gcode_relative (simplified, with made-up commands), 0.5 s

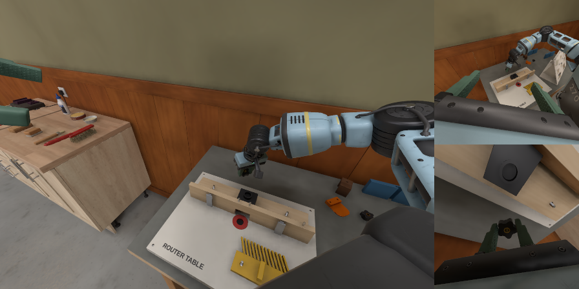R 516 -305 117, 28 -3 -96, 4 100 -1, 36. L 400 140 527, 25 -88 -40, -96 -17 -21, 110. Base. Camera 104 -31 593, 77 -28 -57, -34 -94 0

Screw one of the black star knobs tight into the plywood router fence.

T1 G91 G1 X24.9 Y107.8 Z-9.3 A1.2 B13.8 C24.0 S25.5
